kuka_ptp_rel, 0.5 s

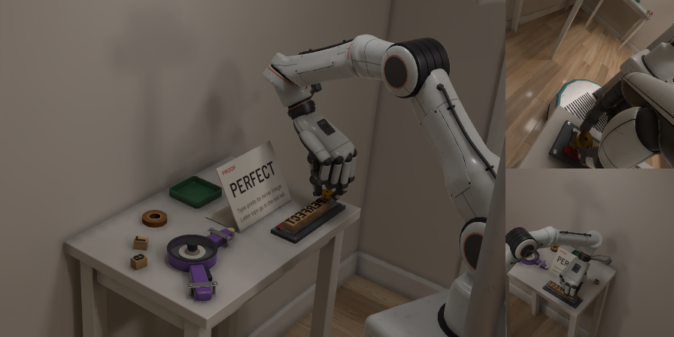R joints -5 42 74 -53 122 121, 596 -16 52, 0 1 -100, -92 -38 0, 8, tips 15 45 177, 29 85 178, 10 64 99, -14 59 88, -31 57 80. Torso joints 418. Camera -776 1041 993, 76 -47 -46, -50 -87 6

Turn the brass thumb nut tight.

GRIP(14.9)
SET_thumb({thumb_x -2.4, thumb_y -20.9, thumb_z 4.0})
SET_index({index_x -4.3, index_y 21.0, index_z 4.9})
